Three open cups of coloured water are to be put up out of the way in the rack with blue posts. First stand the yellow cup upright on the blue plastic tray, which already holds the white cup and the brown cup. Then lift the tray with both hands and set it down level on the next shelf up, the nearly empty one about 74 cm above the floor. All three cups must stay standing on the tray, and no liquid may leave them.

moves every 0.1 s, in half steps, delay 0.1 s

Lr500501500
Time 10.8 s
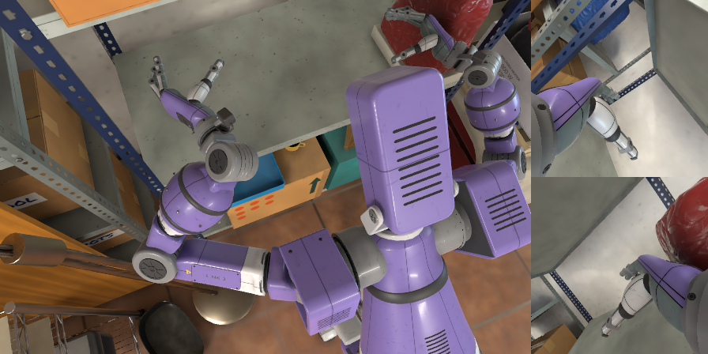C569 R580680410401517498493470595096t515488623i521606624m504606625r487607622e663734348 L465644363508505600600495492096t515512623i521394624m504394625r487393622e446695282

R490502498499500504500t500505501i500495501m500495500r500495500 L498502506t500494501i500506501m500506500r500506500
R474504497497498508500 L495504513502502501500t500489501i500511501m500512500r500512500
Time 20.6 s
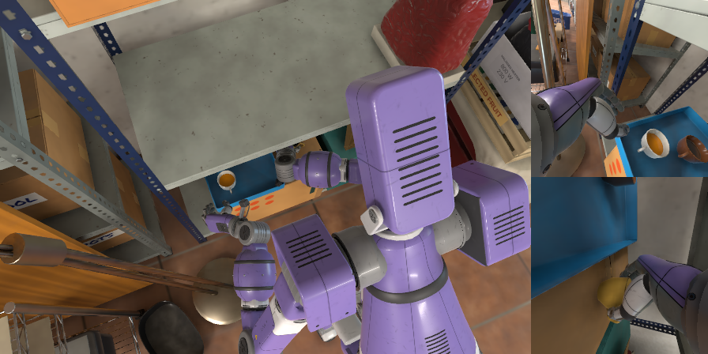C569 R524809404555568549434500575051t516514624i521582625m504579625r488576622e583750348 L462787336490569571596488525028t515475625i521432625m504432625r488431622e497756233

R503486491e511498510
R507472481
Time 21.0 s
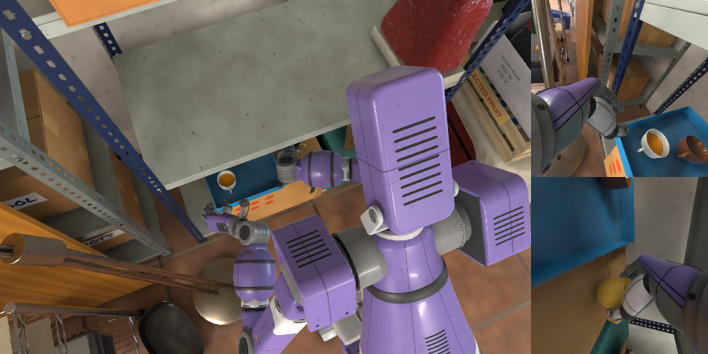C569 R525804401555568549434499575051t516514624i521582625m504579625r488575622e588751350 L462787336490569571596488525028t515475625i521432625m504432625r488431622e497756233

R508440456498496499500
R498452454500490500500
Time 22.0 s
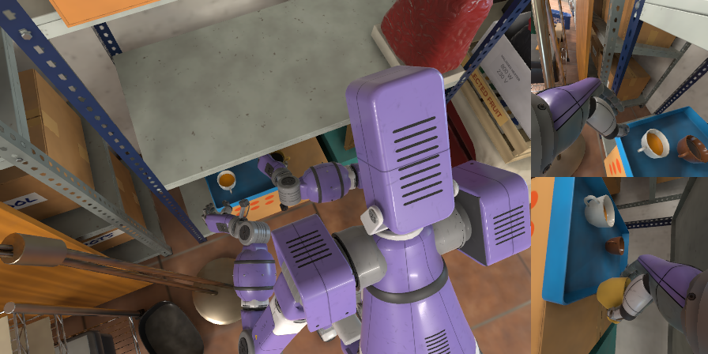C569 R505794377527568568407500537051t516514624i521582625m504578625r487575621e588751350 L462787336490569571596488525028t515475625i521432625m504432625r488431622e497756233

R447504459500466500500
R456512464499472502500t499518497r500499500
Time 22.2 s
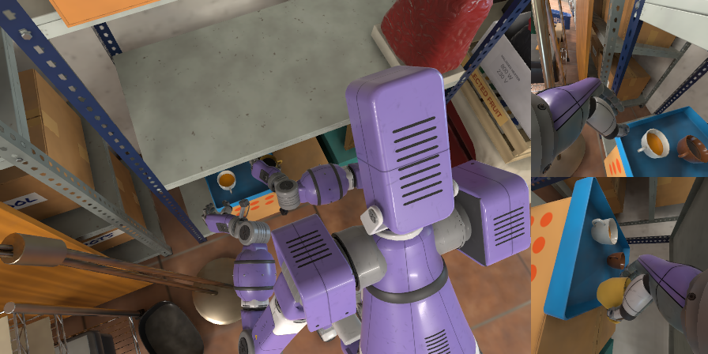C569 R499794373518568571403500525051t516514624i521582625m504578625r487575621e587750350 L462787336490569571596488525028t515475625i521432625m504432625r488431622e497756233

R470532476499480502500
R482552485500488500500
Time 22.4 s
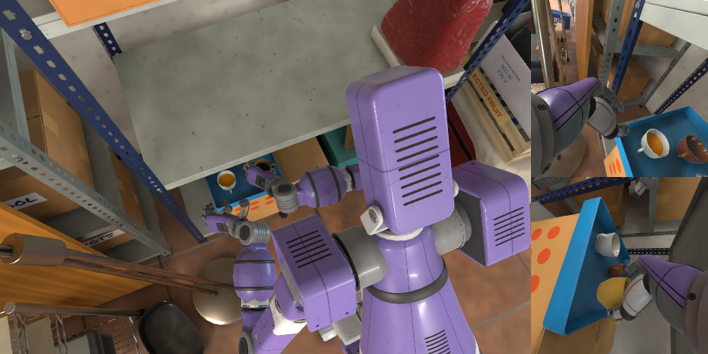C569 R495797370512568572401500517051t515514624i521582625m504578625r487575621e586751349 L462787336490569571596488525028t515475625i521432625m504432625r488431622e497756233

R492554493
R499546497e493504489
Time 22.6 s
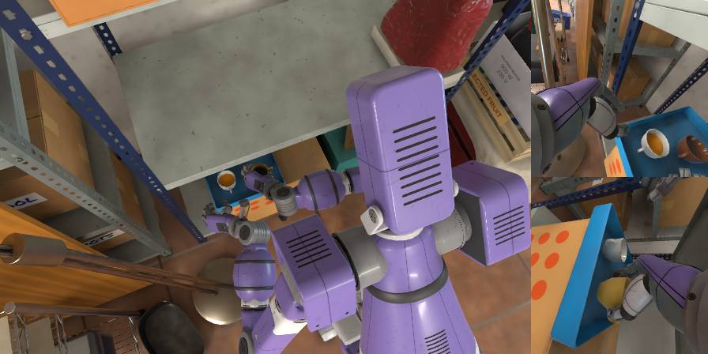C569 R494803369511568573401500515051t515514624i521582625m504578625r487575621e585752346 L462787336490569571596488525028t515475625i521432625m504432625r488431622e497756233

R502536501e498502495
R500524500e498502495
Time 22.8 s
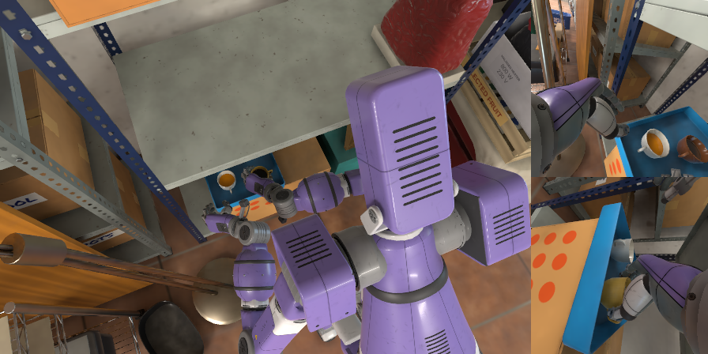C569 R494807369511568573401500515051t515514624i521582625m504578625r487575621e584752346 L462787336490569571596488525028t515475625i521432625m504432625r488431622e497756233

Re500502496
R500502500498498499500
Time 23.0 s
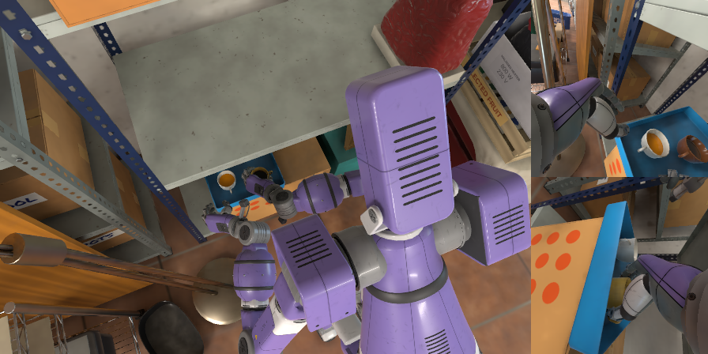C569 R494808369511568573401500515051t514514624i521582625m504578625r487575621e584752345 L462786336490569571596488525028t515475625i521432625m504432625r488431622e497756233

hold
R500500500500500500500
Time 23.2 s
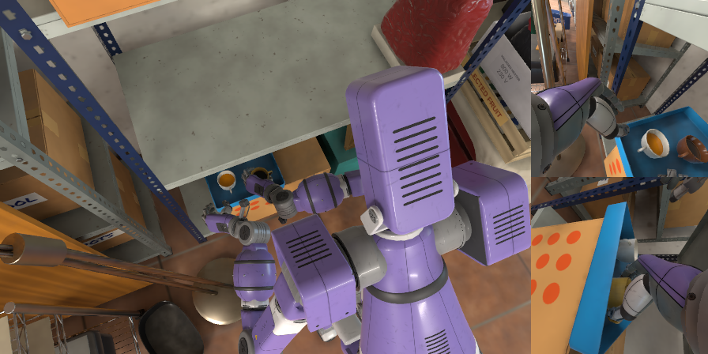C569 R494808369511568572401500514051t514514624i521582625m504578625r487575621e584752345 L462786336490569571596488525028t515475625i521432625m504432625r488431622e497756233

R500500500
hold
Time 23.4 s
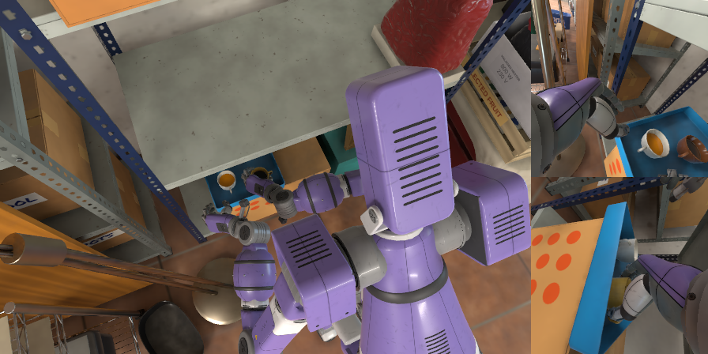C569 R494808369511568572401500515051t514514624i521582625m504578625r487575621e584752345 L462787336490569571596488525028t515475625i521432625m504432625r488431622e497756233

hold
hold
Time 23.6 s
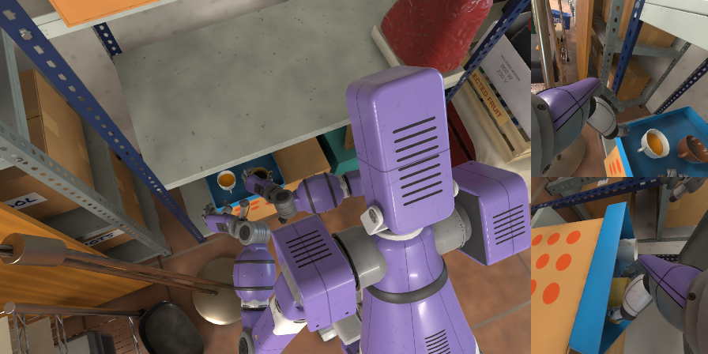C569 R494808369511568572401500515051t514514624i521582625m504578625r487575621e584752345 L462787336490569571596488525028t515475625i521432625m504432625r488431622e497756233

hold
hold
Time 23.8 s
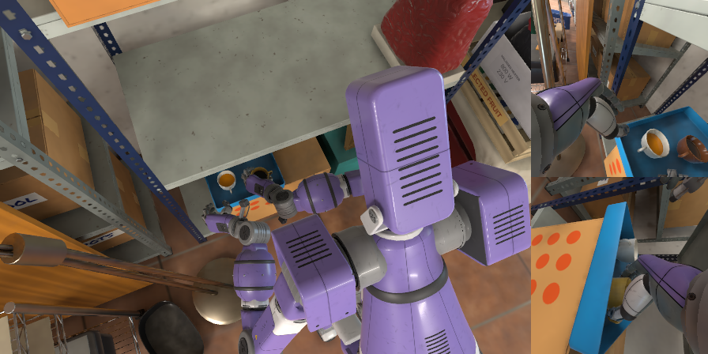C569 R494808369511568572401500515051t514514624i521582625m504578625r487575621e584752345 L462787336490569571596488525028t515475625i521432625m504432625r488431622e497756233

R500502500t500509499i500495500m501497499r500499500
Rt499500500i500499500m500499500r500499500
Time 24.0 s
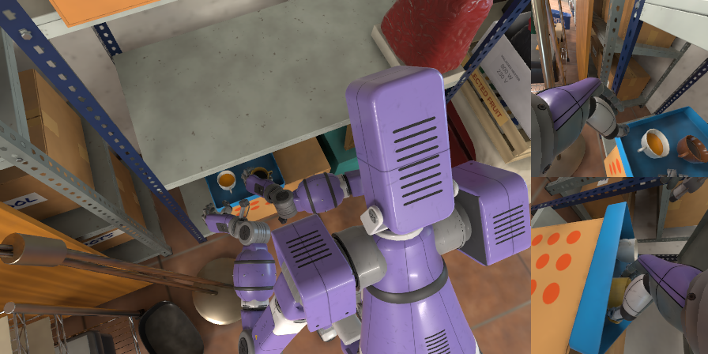C569 R494808369511568572401500515051t514514624i521582625m504578625r487575621e584752345 L462787336490569571596488525028t515475625i521432625m504432625r488431622e497756233

Rt500499500i500501500m500501500r500501500
Rt500499500i500502500m500502500r500502500
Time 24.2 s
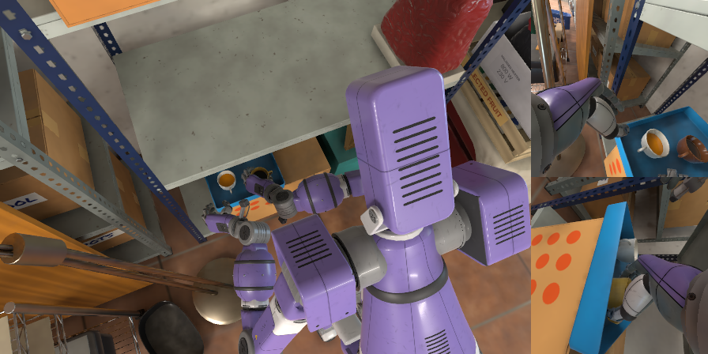C569 R494808369511568572401500515054t514512624i521582625m504579625r487575622e584752345 L462787336490569571596488525028t515475625i521432625m504432625r488431622e497756233

Rt500499500i500503500m500503500r500503500
Rt500498500i500503500m500503500r500504500
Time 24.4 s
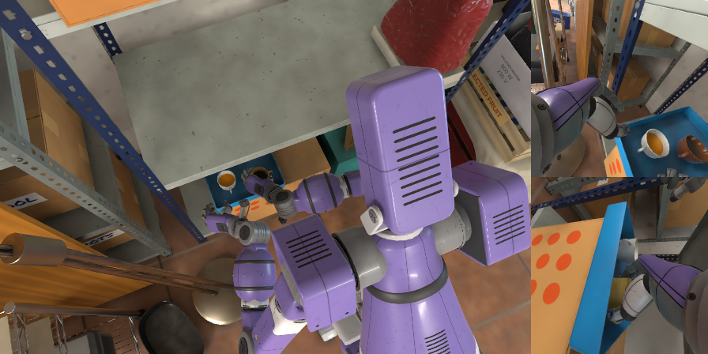C569 R494809369511568572401500515056t514512624i521584625m504581625r487577622e584752345 L462787336490569571596488525028t515475625i521432625m504432625r488431622e497756233

Rt501492500i500508500m500509500r500513500
Rt501490500i500509500m500511500r500515500
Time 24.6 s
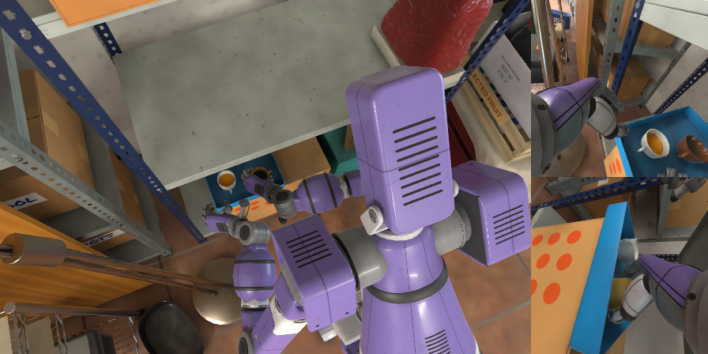C569 R494809369511568572401500515061t514509624i521587625m504584625r487581622e584752345 L462787336490569571596488525028t515475625i521432625m504432625r488431622e497756233

Ri500506500
Ri500501500
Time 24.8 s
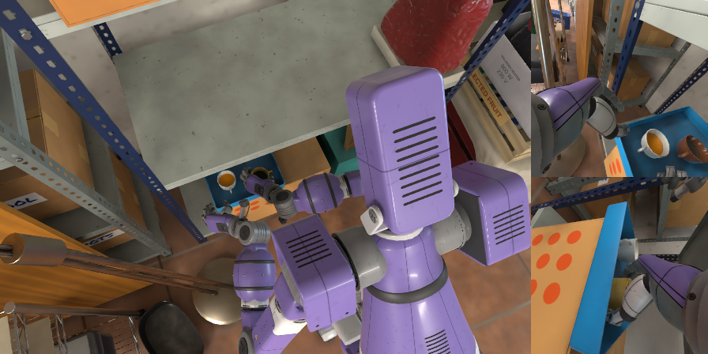C569 R494809369511568572401500515075t515503624i521593625m504591625r487592622e584752345 L462787336490569571596488525028t515475625i521432625m504432625r488431622e497756233

hold
hold
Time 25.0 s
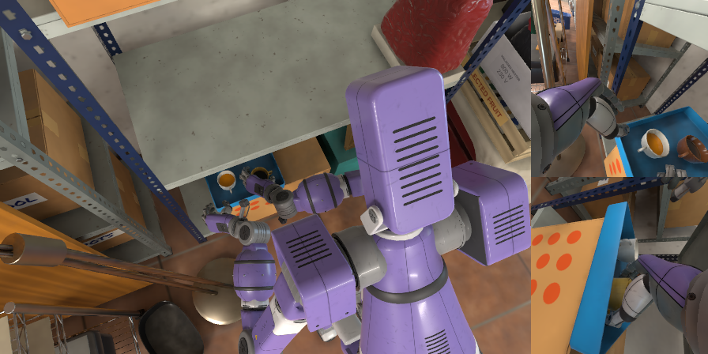C569 R494809369511568572401500515076t515501624i521592625m504592625r487593622e584752345 L462787336490569571596488525028t515475625i521432625m504432625r488431622e497756233

R501492498 L497502501
R500482496 L497504503
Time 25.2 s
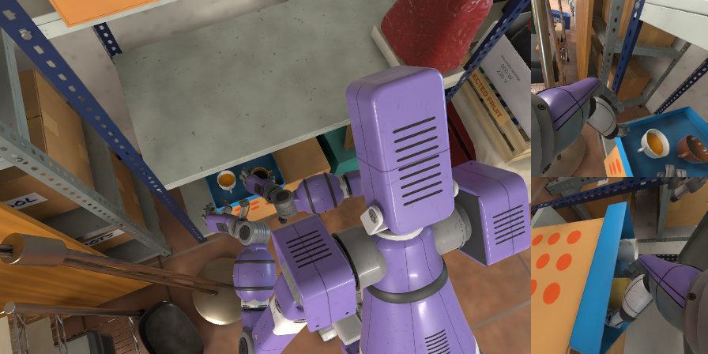C569 R494808369511568572401500514076t515501624i521592625m504592625r487593622e584752345 L462787336490569571596488525028t515475625i521432625m504432625r488431622e497756233

R498470493t500507500i500495500m500494500r500494500 L495506507
R498460489t500512500i500489500m500489500r500489500 L495508509e492500505
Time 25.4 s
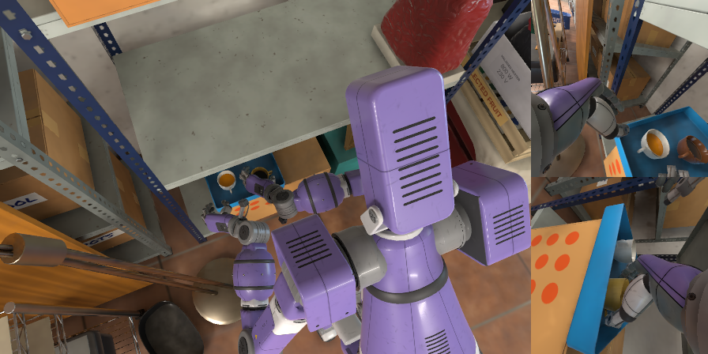C569 R494805368511568572401500514074t515502624i521591625m504591625r487592622e584752346 L461787337490569571596488525028t515475625i521432625m504432625r488431622e496756234

R502454490500498500500t500513500i500488500m500488500r500488500 L492510510502500501500
R508456496500492500500t500512500i500488500m500488500r500488500 L490510511
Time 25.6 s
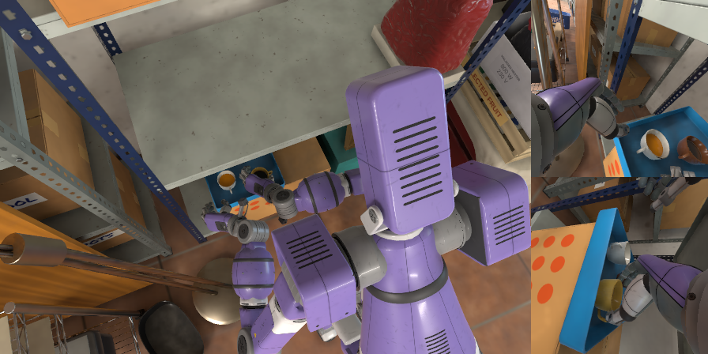C569 R494800367510568572401500514057t515511624i521583625m504583625r487583622e585751347 L460788338490569572596488525028t515475625i521432625m504432625r488431622e495756235

R516466508498486499500t500510500i500488500m500488500r500488500 L488514515502500501500
R522482517498482499500t500501500i500499500m500499500r500495500 L487516519504502501500
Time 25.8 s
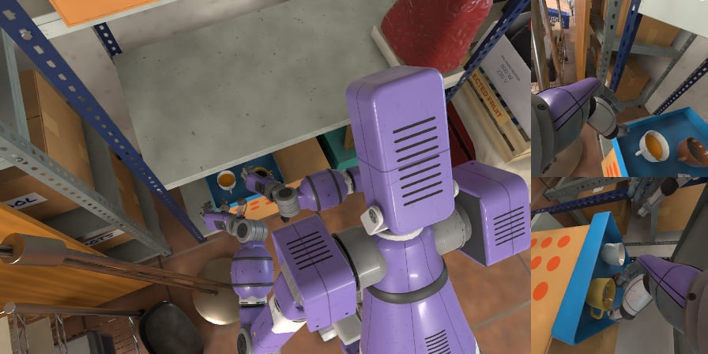C569 R496796367506569573400500509043t515518624i521576625m504576625r487576622e588751350 L459789340490568572596488525028t515475625i521432625m504432625r488431622e495757236

R528496528498476499500t500504500i500497500m500499500r500495500 L487516519
R534502534498470499500t500499500i500497500m500497500e564476551 L487516519504500501500
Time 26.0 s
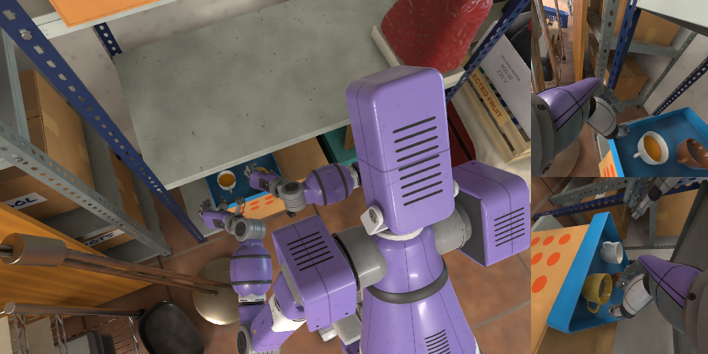C569 R498796370500569573400500500043t515518624i521576626m504576626r487574622e594749354 L457791342490567573596488524028t515475625i521432625m504432625r488431622e495757238

R540504542498468499500t500504500e569466555 L487516519504500501500
R542504543498466499500t500501500i500499500m500499500 L487514517504500501500
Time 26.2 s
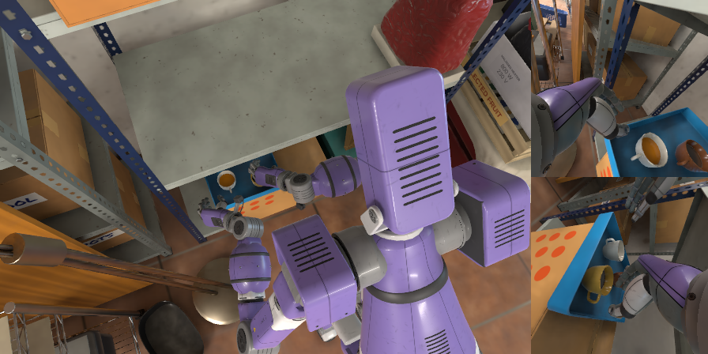C569 R502796374492569572401500489038t515519624i521572625m504572626r487571622e601746360 L456793344490566574596489524028t515475625i521432625m504432625r488431622e495758240

R540504541498466499500t500509499i500496499m500499499 L489512513
R534502534496470500500t500502500i500499500m500499500 L492510510502500501500
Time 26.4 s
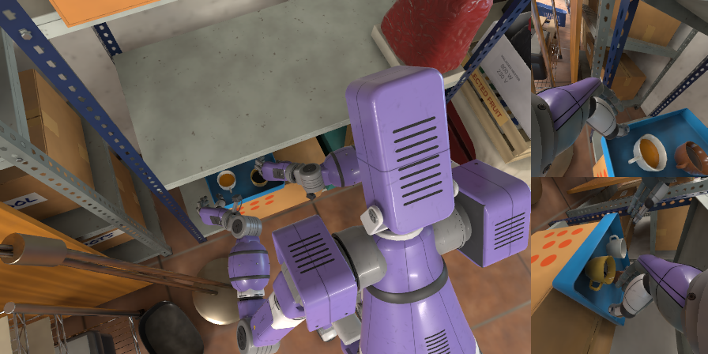C569 R506796378483569570403501476035t515522624i521571625m504572625r487571622e608742365 L455794345489566575596489524028t515475625i521432625m504432625r488431622e495759241

R528502528496478500500t500503500i500497500m500498500 L492508510
R520502520498484499500t500508498i500495499m500496499 L493506506
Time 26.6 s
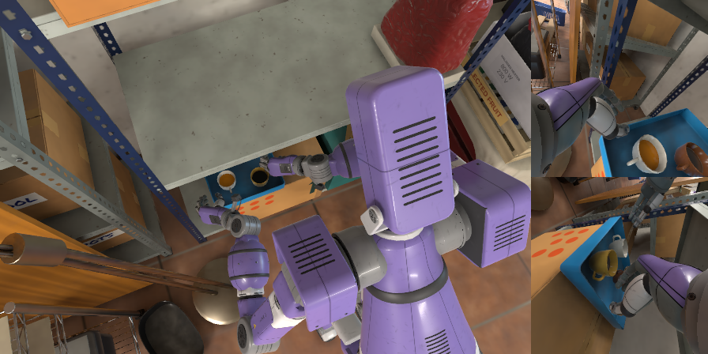C569 R509797381477570567405500468031t515524624i521570625m504571625r487571622e613738368 L454795346489565575597489524028t515475625i521432625m504432625r488431622e495759242

R512500513500490500500t500499500i500501500m500499500 L497504503
L499502502
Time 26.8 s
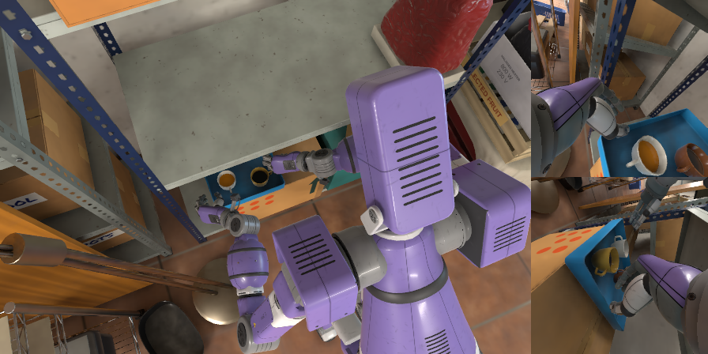C569 R510797383474570566407500464025t515528623i521567625m504569625r487571622e615737369 L454796347489565575597489524028t515475625i521432625m504432625r488431622e495759242

hold
hold
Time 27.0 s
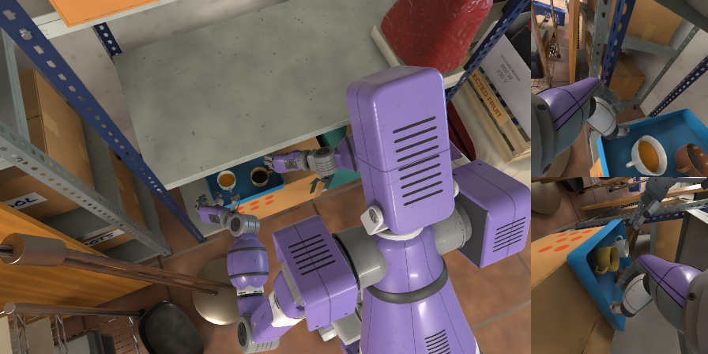C569 R510797383474570566407500463031t515524624i521570625m504570625r487571622e615736369 L454796347489565575597489524028t515475625i521432625m504432625r488431622e495759243

hold
R497506508 L494504511
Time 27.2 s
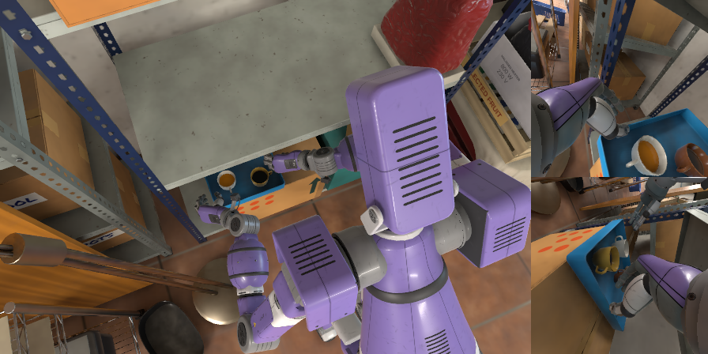C569 R510797383474570566407500464032t515523624i521570625m504570625r487571622e615736369 L454796347489565575597489524028t515475625i521432625m504432625r488431622e495759243

R493514512 L488508526e490506526
R489522519 L482514542e486510544
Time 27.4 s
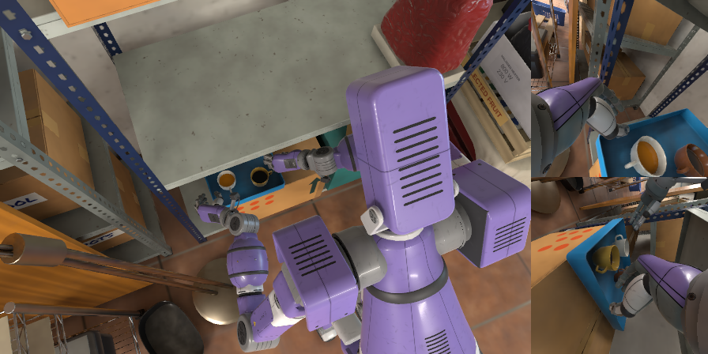C569 R510798384474570566407500464032t515523624i521570625m504570625r487571622e614737369 L453797349489565575597489524028t515475625i521432625m504432625r488431622e494760245

R487526525 L479520552498500499500e485512556
R487534529 L477522557496500499500e486512565
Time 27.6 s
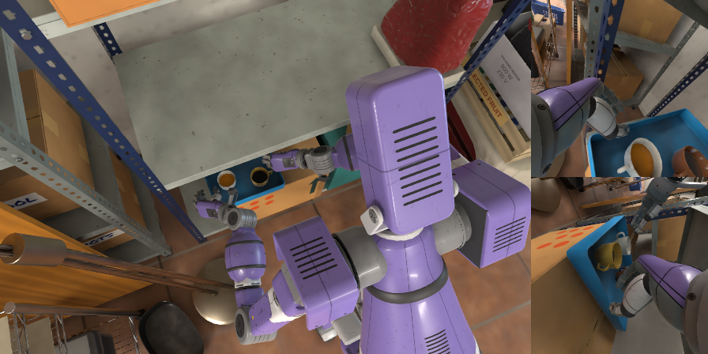C569 R508801387474570566407500464032t515523624i521570625m504570625r487571622e612737369 L450799355489565575596489524028t515475625i521432625m504432625r488431622e493761251

R485538529 L475524561492500497500e486508572
R487534523 L476526559489500496500e486504574
